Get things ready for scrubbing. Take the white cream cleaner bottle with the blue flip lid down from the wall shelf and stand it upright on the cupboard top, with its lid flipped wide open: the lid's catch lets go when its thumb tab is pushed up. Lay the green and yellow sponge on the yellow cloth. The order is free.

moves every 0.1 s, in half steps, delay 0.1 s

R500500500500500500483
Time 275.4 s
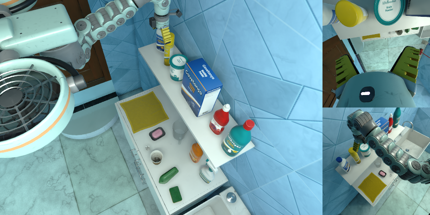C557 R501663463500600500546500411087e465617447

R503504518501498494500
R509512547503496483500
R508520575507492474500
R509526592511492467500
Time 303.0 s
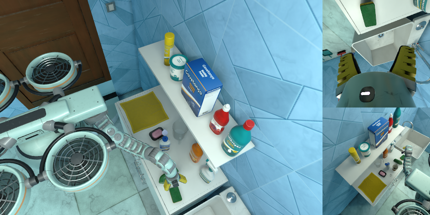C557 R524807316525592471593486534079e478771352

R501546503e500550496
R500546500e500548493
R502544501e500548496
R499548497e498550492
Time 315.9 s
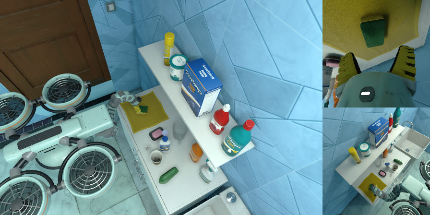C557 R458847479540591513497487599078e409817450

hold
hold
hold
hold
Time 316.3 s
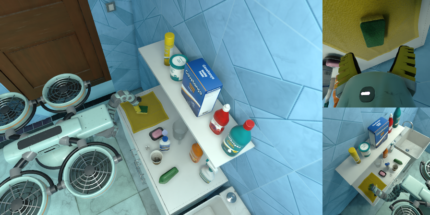C557 R458847479540591513497487599078e409817450

done
